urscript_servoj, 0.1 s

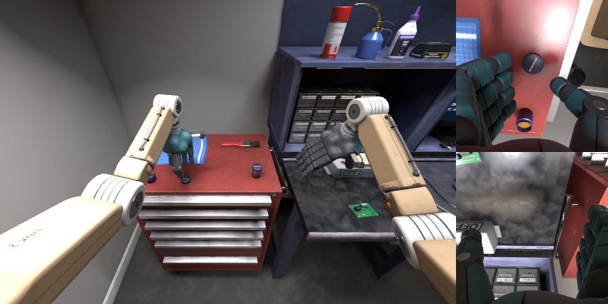R joints 41 34 81 33 -107 -83, 649 -389 121, 25 0 -97, 0 100 0, 156, tips 0 -96 181, 43 93 184, 14 93 184, -14 93 184, -43 93 184. L joints 58 11 55 14 -110 19, 676 198 86, 0 1 -100, -99 -14 0, 57, tips 0 43 180, 43 -40 183, 14 -40 183, -14 -40 183, -43 -40 183. Torso joints 651. Camera 110 -2 594, 79 0 -61, 0 -100 0
servoj([0.7206, 0.5920, 1.4070, 0.5708, -1.8638, -1.4566]) # right
rq_move(0) # right
set_thumb([0.000, -0.096, 0.181]) # right
set_index([0.043, 0.093, 0.184]) # right
set_middle([0.014, 0.093, 0.184]) # right
set_ring([-0.014, 0.093, 0.184]) # right
set_little([-0.043, 0.093, 0.184]) # right
servoj([1.0153, 0.1918, 0.9559, 0.2513, -1.9243, 0.3271]) # left
rq_move(162) # left
set_thumb([0.000, 0.043, 0.180]) # left
set_index([0.043, -0.040, 0.183]) # left
set_middle([0.014, -0.040, 0.183]) # left
set_ring([-0.014, -0.040, 0.183]) # left
set_little([-0.043, -0.040, 0.183]) # left
set_torso([0.651])

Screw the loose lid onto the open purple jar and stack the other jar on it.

servoj([0.7207, 0.5915, 1.4080, 0.5705, -1.8646, -1.4559]) # right
servoj([1.0103, 0.1744, 0.9494, 0.2388, -1.9109, 0.2045]) # left
rq_move(161) # left
set_thumb([0.000, 0.044, 0.180]) # left
